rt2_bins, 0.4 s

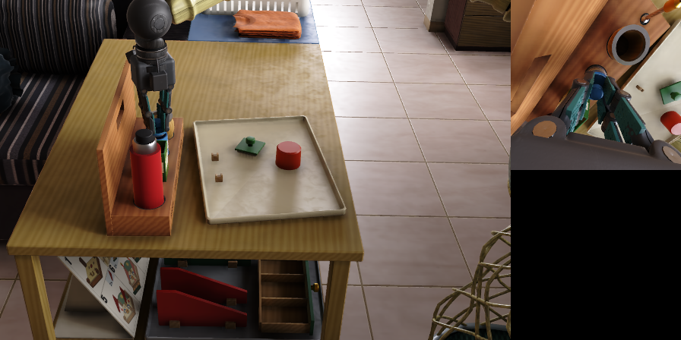R 924 14 133, 0 0 -100, -82 -58 0, 17. Camera 502 1185 838, 14 -82 -56, -98 -19 3

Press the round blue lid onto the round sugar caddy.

0 128 127 113 128 128 128 238
